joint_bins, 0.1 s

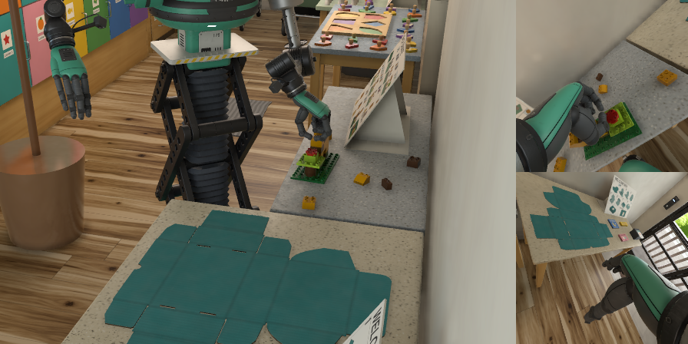R joints 8 142 -50 128 38 5 83, 330 -461 267, 0 0 -100, 100 0 0, 96, tips 15 -12 123, 21 106 124, 4 106 125, -13 107 122, -28 104 102. L joints 11 12 -35 111 -22 -102 74, 425 131 106, 1 -1 -100, -71 -71 0, 0, tips 18 -37 106, 19 -56 107, 6 -44 71, -10 -40 64, -21 -39 58. Torso joints 335. Base. Camera 1891 -763 843, -81 40 -44, 44 90 2

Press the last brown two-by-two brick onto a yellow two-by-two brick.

128 128 128 128 128 128 128 255 128 128 128 128 128 128 128 128 128 128 128 128 128 128 128 128 128 128 128 128 128 128 0 128 128 128 128 128 128 128 128 129 128 128 129 128 128 128 128 128 128 128
